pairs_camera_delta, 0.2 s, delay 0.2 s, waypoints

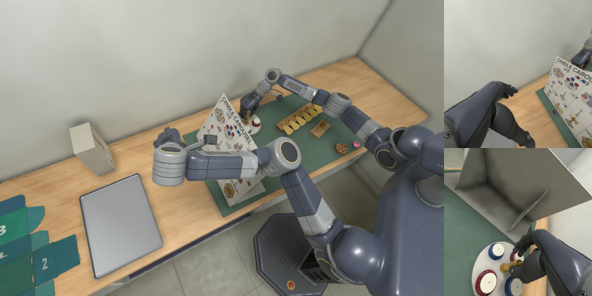R 135 -167 1138, -4 51 86, -87 40 -28, 25, tips 14 26 125, 23 65 125, 6 66 125, -10 40 66, -22 40 59. L -123 7 681, 10 34 93, 45 82 -35, 96, tips 15 12 123, 21 -106 124, 4 -106 125, -13 -107 122, -28 -104 102. Base. Camera 981, 4 -51 -86

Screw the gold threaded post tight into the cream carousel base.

R: position x=+11 y=-16 z=+11 rotation rx=-0.1 ry=+0.3 rz=-0.1 grip=-2 thumb thumb_x=+2 thumb_y=+3 thumb_z=-1 index index_x=+0 index_y=+0 index_z=+0 middle middle_x=+0 middle_y=+0 middle_z=+0 ring ring_x=+0 ring_y=+0 ring_z=+0 little little_x=+1 little_y=+0 little_z=-1 | L: position x=-1 y=+1 z=+0 rotation rx=-0.2 ry=+0.1 rz=-0.3 | base forward=+0 left=+1 turn_left=+0.0
